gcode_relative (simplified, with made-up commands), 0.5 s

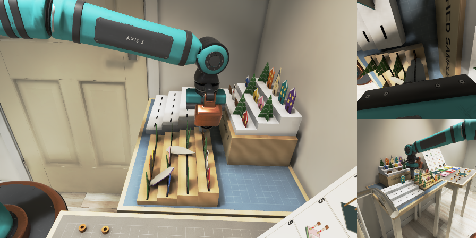R 722 360 72, 0 0 -100, 95 30 0, 1. Camera 837 -243 475, -26 81 -53, 95 32 2

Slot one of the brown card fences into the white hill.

G91 G1 X-4.5 Y4.8 Z88.4 A0.0 B0.0 C0.0 S0.0
